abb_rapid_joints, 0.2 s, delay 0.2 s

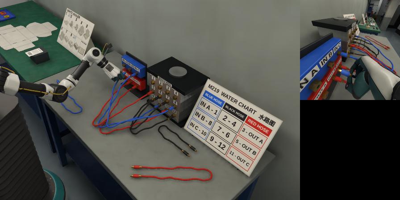R joints 43 20 66 -29 -92 111, 570 -539 992, 45 -24 -86, -47 -88 0, 0, tips 17 36 106, 19 55 108, 7 45 63, -10 43 56, -22 42 51. Torso joints 363. Base. Camera -730 -1202 2010, 73 27 -64, 35 -94 1
MoveAbsJ [43.3,20.4,65.8,-29.1,-92.3,110.9], vmax, fine, tool0;
g_MoveTo 0.0;
Set_thumb [17.2,35.6,105.9];
Set_index [18.7,55.2,107.5];
Set_middle [6.6,44.6,63.0];
Set_ring [-10.0,43.4,55.7];
Set_little [-21.8,41.7,50.9];
Set_torso [363.0];
Set_base [0.0,0.0,0.0];

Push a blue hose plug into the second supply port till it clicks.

MoveAbsJ [49.1,19.7,54.8,-31.5,-90.3,115.8], vmax, fine, tool0;
g_MoveTo 0.3;
Set_thumb [20.2,54.3,94.9];
Set_index [22.7,38.2,96.5];
Set_middle [6.6,44.4,62.9];
Set_ring [-10.2,43.7,55.5];
Set_little [-21.1,40.8,51.7];
Set_base [0.0,-0.2,0.0];
